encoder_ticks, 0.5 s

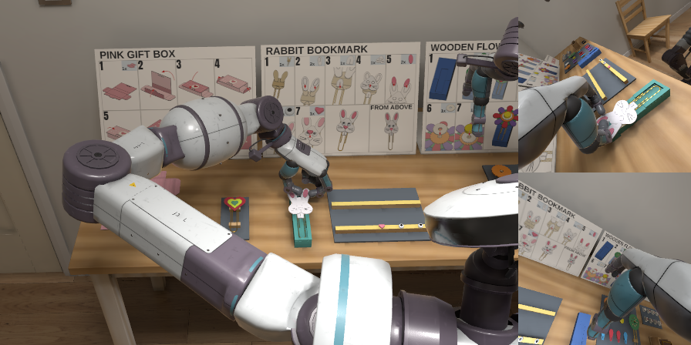R joints 137 38 -75 115 71 -97 73, 704 -51 293, 0 0 -100, 100 0 0, 119, tips 21 -14 152, 30 130 154, 6 130 155. L joints -33 112 58 107 128 -56 -65, 645 300 28, -1 0 -100, -4 100 0, 3, tips 24 -41 133, 27 -74 135, 9 -55 81. Torso joints 289. Base. Camera -373 231 1049, 72 13 -68, 17 -99 -1
3606,2485,1198,3356,2859,943,2875,119,21,-14,152,30,130,154,6,130,155,1670,3321,2711,3269,3509,1407,1304,3,24,-41,133,27,-74,135,9,-55,81,289,0,0,2048

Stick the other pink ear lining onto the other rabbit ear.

3607,2484,1198,3356,2859,943,2875,119,21,-14,152,30,130,154,6,130,155,1677,3317,2712,3266,3512,1397,1302,5,24,-41,133,26,-76,136,9,-55,83,289,0,0,2048
